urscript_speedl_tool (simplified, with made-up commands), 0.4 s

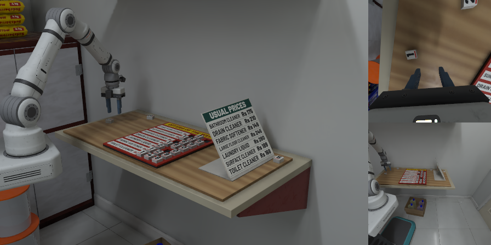R -356 550 1877, 0 100 0, 93 -1 -37, 47. Base. Camera 1501, 0 31 95, 100 1 0

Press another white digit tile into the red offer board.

speedl(in_tool([0.073, -0.111, 0.074, 0.00, 0.01, -0.12]), a=5)
rq_move(147)
set_base([0.000, 0.000, 0.000])
